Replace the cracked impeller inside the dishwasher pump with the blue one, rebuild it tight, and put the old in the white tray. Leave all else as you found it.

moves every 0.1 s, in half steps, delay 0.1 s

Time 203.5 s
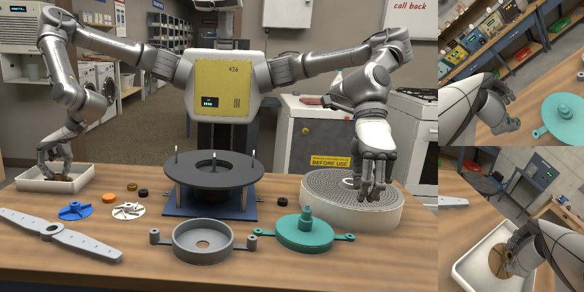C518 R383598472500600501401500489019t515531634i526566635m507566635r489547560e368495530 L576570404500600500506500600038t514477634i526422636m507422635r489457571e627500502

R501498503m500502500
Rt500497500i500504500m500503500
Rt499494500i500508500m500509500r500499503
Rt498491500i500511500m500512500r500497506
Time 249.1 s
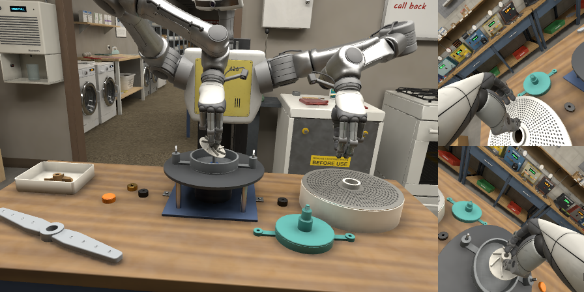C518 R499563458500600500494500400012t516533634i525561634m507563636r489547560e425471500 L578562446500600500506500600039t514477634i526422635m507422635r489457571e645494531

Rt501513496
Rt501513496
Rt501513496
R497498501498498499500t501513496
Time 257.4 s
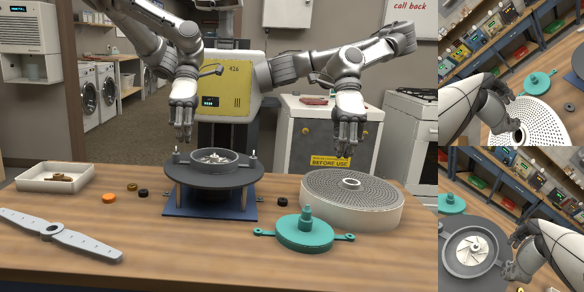C518 R475562461500600500484500401051t513518634i526585635m507585635r489543571e405469510 L578562446500600500506500600039t514477634i526422635m507422635r489457571e645494531

R411562515499518502500
R415566514499516502500
R414568516502516501500
R417572515500516500500
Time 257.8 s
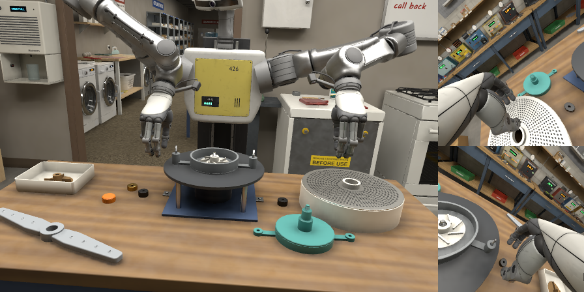C518 R459573464500600500473500404051t513518634i526585635m507585635r489543571e398473511 L579562446500600500506500600039t514477634i526422635m507422635r489457571e645494532

R422574513500516500500e468542498
R438568510499512502500
R454558509499510502500
R472540507
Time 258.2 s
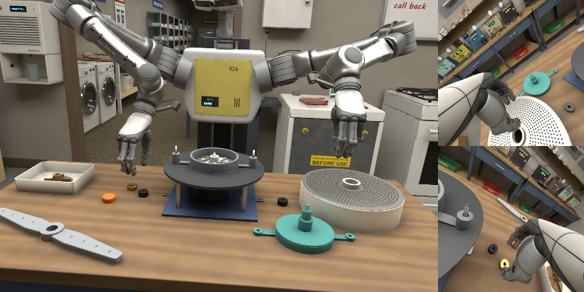C518 R443590466500600500462500407051t513518634i526585635m507585635r489543571e389484511 L578562446500600500506500600039t514477634i526422635m507422635r489457571e645494532

R487522505500504500500
R495510502
hold
R499500502
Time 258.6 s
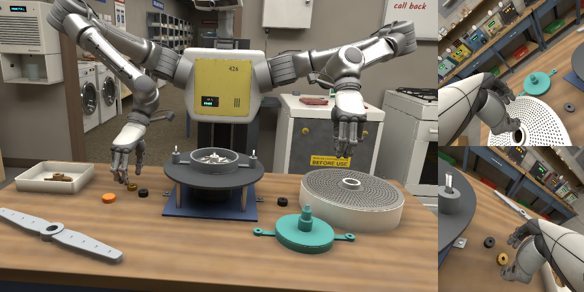C518 R440595467500600500460500408051t513518634i526585635m507585635r489543571e389486511 L578562446500600500506500600039t514477634i526422635m507422635r489457571e645494532

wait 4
R501498503
hold
hold
hold
R499508502t500503501i500496500m500497500
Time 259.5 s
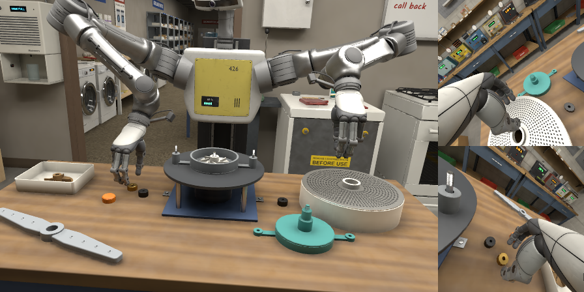C518 R440595467500600500460500408051t513518634i526585635m507585635r489543571e389486510 L578562446500600500506500600039t514477634i526422635m507422635r489457571e645494531

R499518502t501505501i500495500m500495500
R499524502i500495500m500495500
R499526502t501505500i500495500m500495500
R499522502t501505500i500495500m500495500
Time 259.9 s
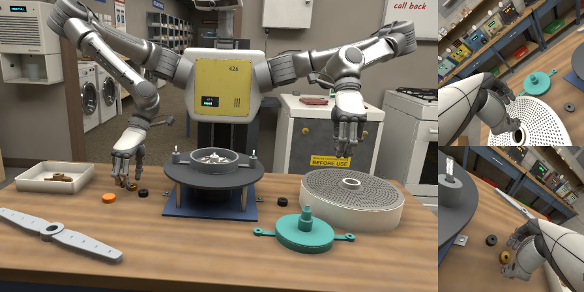C518 R440599467500600500460500408041t514522635i526580635m507580635r489543571e389488509 L578562446500600500506500600039t514477634i526422635m507422635r489457571e645494531

R499516502t501505500i500495500m500495500
R499508502t501505500i500495500m500495500
Rt501505500i500495500m500495500
R499500502t501505500i500495500m500495500
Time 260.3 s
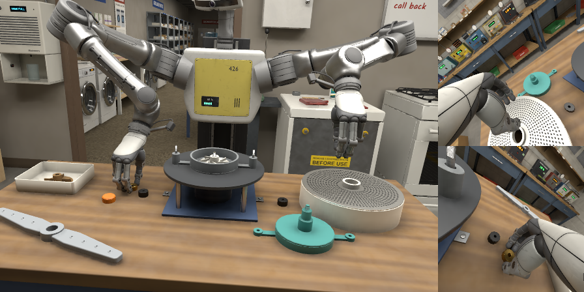C518 R440602467500600500460500408028t515528635i526573635m507573635r489543571e390491507 L578562446500600500506500600039t514477634i526422635m507422635r489457571e645494532

Rt501505500i500495500m500495500
Rt501505500i500495500m500495500
Rt500501500i500497500m500498500
Rt501511497i499495498m500496498r500500499
Rt502522493i498491497m499491496r500500497
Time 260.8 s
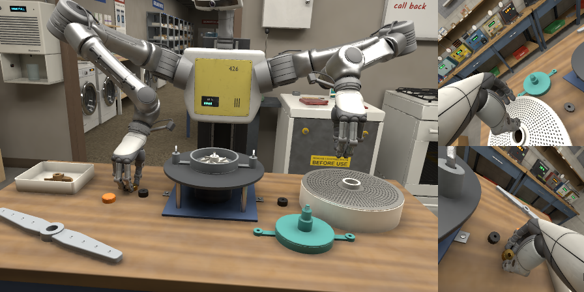C518 R440602467500600500460500408022t515530635i526568636m507569636r489543571e390491507 L578562446500600500506500600039t514477634i526422635m507422635r489457571e645494531

Rt503531488i498487495m499488494
Rt503529489r500500497
R499490502t503528489i498485495m500487494r500500497
R499478502t503527490r500500497
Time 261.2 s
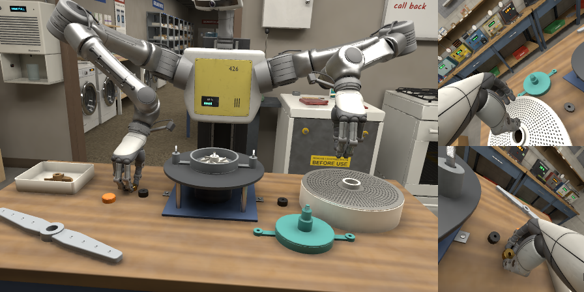C518 R440602467500600500460500408018t516534634i526568635m506568635r489543568e390491507 L578562446500600500506500600039t514477634i526422635m507422635r489457571e645494531

R499456502t502527490r500500497
R501438503t502527490r500501497e496456527
R505420503500496500500t502528489r500501497
R513412500500492500500t502528489r500501497
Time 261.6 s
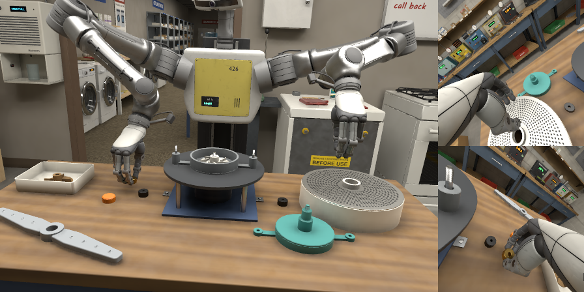C518 R440592467500600500460500408018t516533634i526568635m507568635r489544564e388483513 L578562446500600500506500600039t514477634i526422635m507422635r489457571e645494532

R530410497500484500500t502528489
R549412495500474500500t502528490r500501498
R566416492500464500500t502527490e517458519
R579424489500456500500t502527490r500502499e521464512
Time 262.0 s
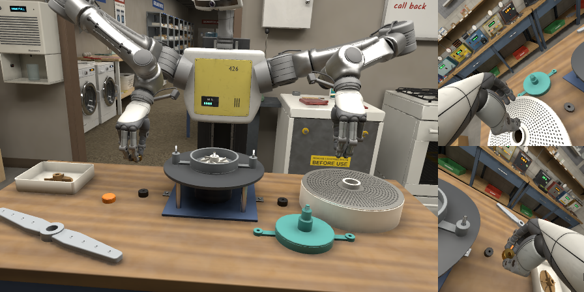C518 R448574466499600500474500404018t516533634i526568635m507568635r489545561e389473519 L578562446500600500506500600039t514477634i526422635m507422635r489457571e645494531

R588430489500452500500t502528490e523472502
R592440489501450498500t502528490e525480494
R598456490501446498500t502528490e529490481
R602470487499442497500t502528490e533502469
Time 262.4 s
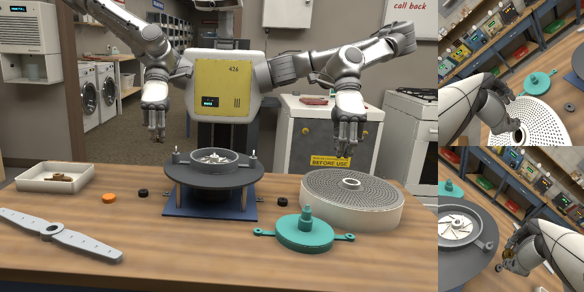C518 R466561463499600500508500400018t516533634i526568635m507568635r489547560e395468519 L578562446500600500506500600039t514477634i526422635m507422635r489457571e645494531

R607484485499440497500t502528489e537514456
R604496486499442497500t502528489e541526449
R594512490501448498500t502528489e537534447
R578522491499456497500t502528490e533540450
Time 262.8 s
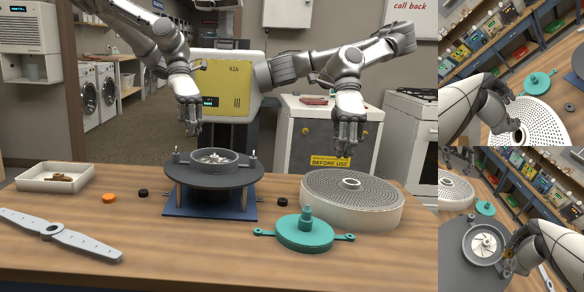C518 R488558460498600500547500412018t516533634i526568635m507568635r489547560e403471509 L578562446500600500506500600039t514477634i526422635m507422635r489457571e645494531

R556530494500468496500t502527490e525540457
R537534498499478497500t502527490
R518528500501488498500t502528490
R505518503t502528490
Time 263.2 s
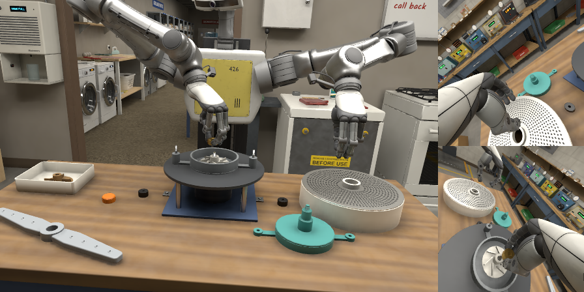C518 R499564458499600500565500424018t516533634i526568635m507568635r489547560e408477503 L578562446500600500506500600039t514477634i526422635m507422635r489457571e645494532

R499508502t502528490
R498502504498500499500t502528489
Rt502528489
Rt502528489
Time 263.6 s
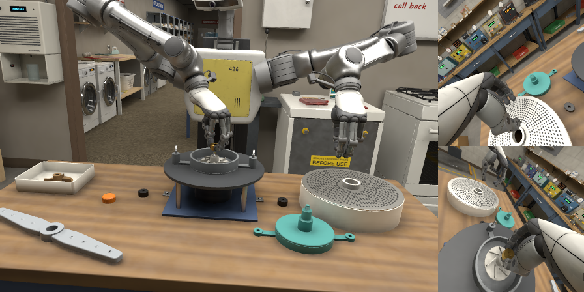C518 R499566458499600500565500424018t516533634i526568635m507568635r489547560e408478502 L578562446500600500506500600039t514477634i526422635m507422635r489457571e645494532

Rt502528490
R496502503t502527490
R496504505t502527490
R496508505t502528489m499487495
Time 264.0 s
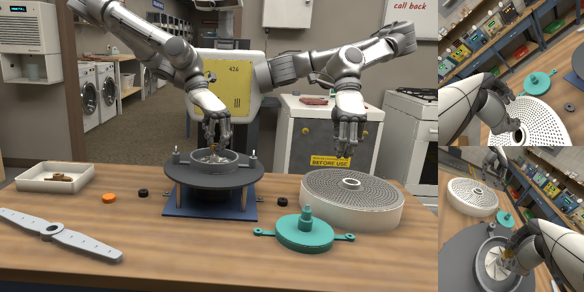C518 R499566458500600500565500424018t516533634i526568635m507568635r489547560e408478502 L578562446500600500506500600039t514477634i526422635m507422635r489457571e645494532

R498508504t502528489
R498512504t502527490
R498512504t502527490
R498512504t501527490
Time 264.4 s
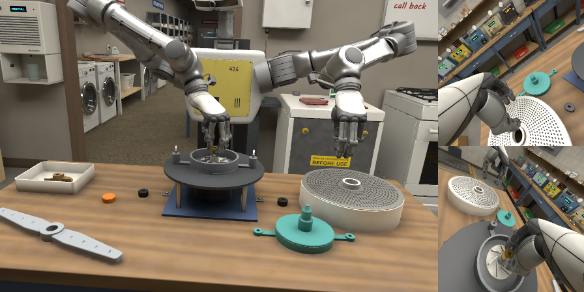C518 R499569459500600500565500424018t516534634i526568635m506568635r489547560e408479501 L578562446500600500506500600039t514477634i526422635m507422635r489457571e645494532

R497508501t501527490
R499504502t501527490
Rt501528490
Rt501528490
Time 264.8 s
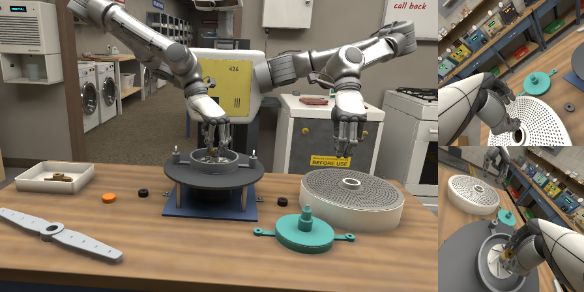C518 R499570458500600500565500424018t516533634i526567635m506568635r489547560e409479501 L578562446500600500506500600039t514477634i526422635m507422635r489457571e645494532

Rt501528489
Rt501527490
R497502501500506500500t501525490i497487495m501489495
R497500501500514500500t500524491i497487496
R498500504500526500500t500524492i498488496m500490496
R498502504500542500500t500523492
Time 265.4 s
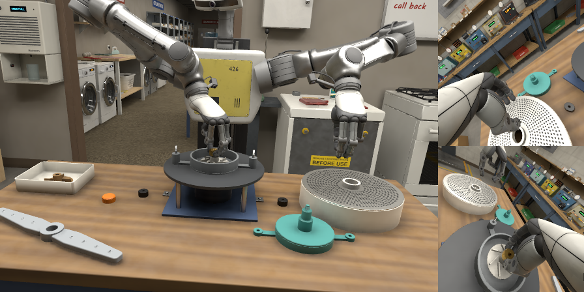C518 R499570458500600500558500418019t516533634i526567635m507568635r489547560e411478501 L579562446500600500506500600039t514477634i526422635m507422635r489457571e645494532

R498502504502570501500t500523492i498489496
R498502504502598501500t500522492e598466485
R498502504499614502500t500522493m500490496
R498502504498618504500t500522493
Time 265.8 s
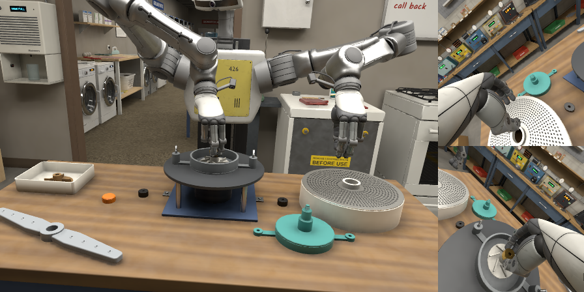C518 R499570458501600501500501400019t516533634i526568635m507568635r489547560e427471499 L579562446500600500506500600039t514477634i526422635m507422635r489457571e645494531

R498502504501618503500t500522493
R496502503501618503500t500522493e607516481
R496502503501616503500t500522493
R498502504501618503500t500522493i498489497m500491497
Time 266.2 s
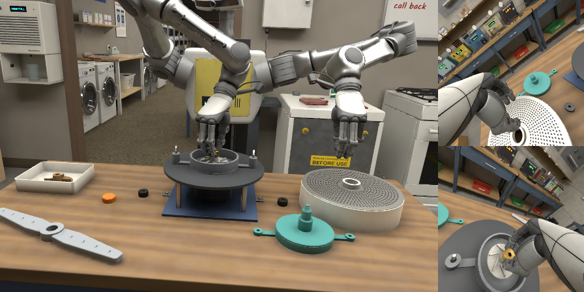C518 R499570458500600500426500433019t516532634i526567635m507568635r489547560e448473495 L579562446500600500506500600039t514477634i526422635m507422635r489457571e645494531

R498502504502618501500t500522493
R498502504502618501500t500522493e549550477
R496502505502616501500t500522493
R497502505502616501500t500522493
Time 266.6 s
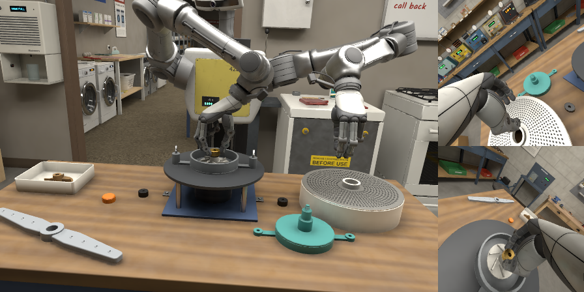C518 R499570458500600500400500509019t516532634i526567635m508568635r489547560e457482491 L578562446500600500506500600039t514477634i526422635m507422635r489457571e645494531

R498502504502616501500t500522493
R498502504500618500500t500522493
R498502504500618500500t500522493e469548481
R498502504501618498500t500522493
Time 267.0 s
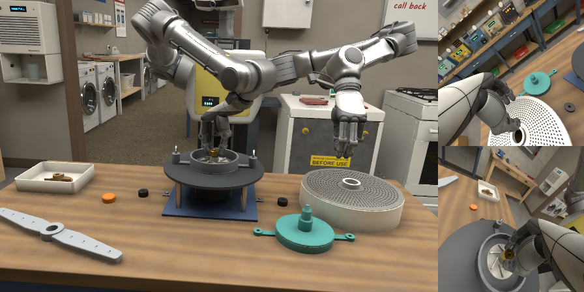C518 R499570458499600499439500580019t515532634i526567635m508568635r489547560e454492487 L578562446500600500506500600039t514477634i526422635m507422635r489457571e645494531

R496500503501616498500t500522493
R496502503501616498500t500522493e422516496
R496502503501618498500t500522493
R496500503501618498500t500522493
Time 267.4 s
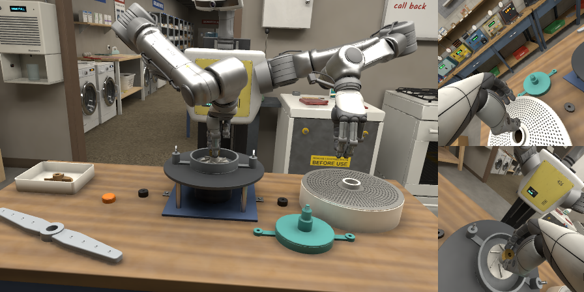C518 R499570458499600499517501599019t515532634i526567635m508568635r489547560e439494486 L578562446500600500506500600039t514477634i526422635m507422635r489457571e645494532

R496500503502618496500t500522493e398484522
R496500503500618496500t500522493
R496500503499618497500t500523493
R496500503501614498500t500523493
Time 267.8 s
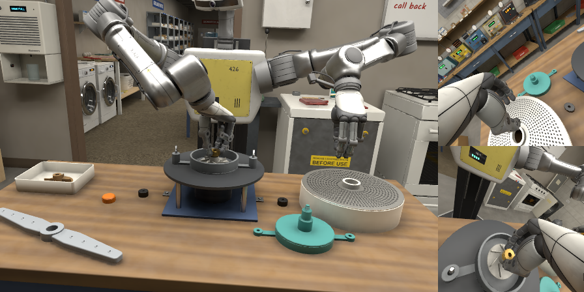C518 R499570458499600499578501562019t516532634i526567635m507568635r489547560e423490490 L578562446500600500506500600039t514477634i526422635m507422635r489457571e645494532

R496500503501596498500t500523493
R498500504499572497500t500522493
R498500504499546497500t500522492
R496500503499528497500t501523492
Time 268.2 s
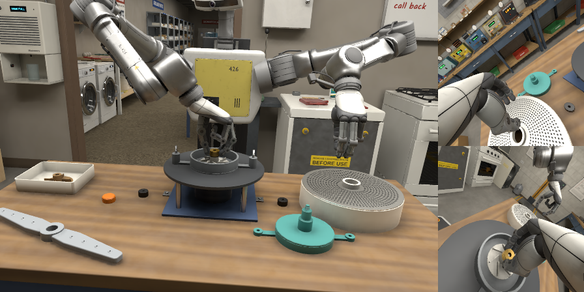C518 R499570458500600500600501506019t516532634i526567635m507568635r489547560e412482498 L579562446500600500506500600039t514477634i526422635m507422635r489457571e645494532

R496500503498514499500t501523492m499491496
Rt500522493
R499500502500502500500t500522493
Rt500522493
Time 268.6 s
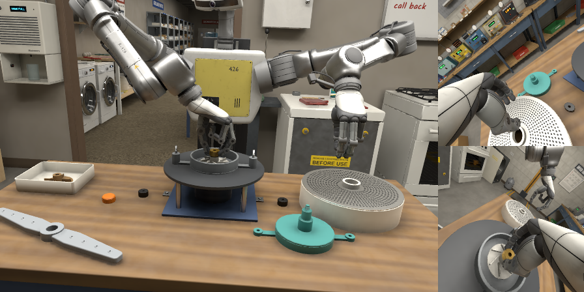C518 R499570458500600500600500497019t516532634i526567635m507568635r489547560e411479500 L579562446500600500506500600039t514477634i526422635m507422635r489457571e645494532

Rt500517495i498492497m500493497
Rt500506498i499497499m500498499
R498500504500498500500t500499500i500501500m500501500
R498500504500496500500
R497500501500492500500i500501500m500501500
